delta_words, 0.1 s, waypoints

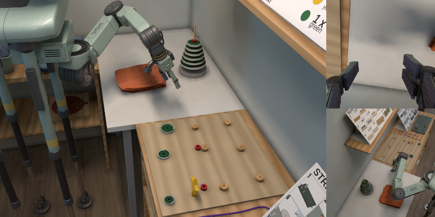R 39 787 1246, 36 91 20, -48 -1 88, 74. Base. Camera 1728, 0 60 80, 100 0 0

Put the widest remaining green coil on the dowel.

R left 14 down 38 near 96 tipaway 0 B500500500
